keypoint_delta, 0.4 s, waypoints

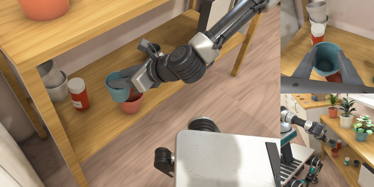R -71 551 543, -66 62 43, 55 0 83, 51. Camera 755, 0 75 66, 100 0 0

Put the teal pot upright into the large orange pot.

R527555536501499508514500510
